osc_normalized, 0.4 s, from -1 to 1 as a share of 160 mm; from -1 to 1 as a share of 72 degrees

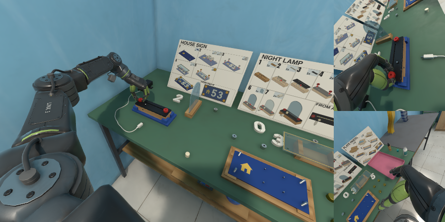R 323 -363 1107, 55 52 -65, 46 -84 -27, 96, tips 15 -12 123, 21 106 124, 4 106 125, -13 107 122, -28 104 102. L 482 549 848, 1 1 -100, -62 78 0, 16, tips 16 -29 124, 25 -60 125, 7 -60 125, -10 -43 56, -22 -42 51. Base. Head 39 41. Camera 86 53 1306, 58 47 -66, 63 -78 0

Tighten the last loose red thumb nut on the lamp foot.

[0.000, 0.000, 0.000, 0.000, 0.000, 0.000, -1.00, 0.000, 0.000, 0.000, 0.000, 0.000, 0.000, 0.000, 0.000, 0.000, 0.000, 0.000, 0.000, 0.000, 0.000, 0.000, 0.000, -0.001, -0.003, -0.005, -0.002, -0.052, 0.52, 0.009, 0.105, 0.022, 0.014, -0.084, 0.020, 0.004, -0.074, 0.024, 0.000, 0.000, 0.000, 0.000, 0.000, 0.000, 0.000, 0.000, 0.000, 0.000, 0.000]
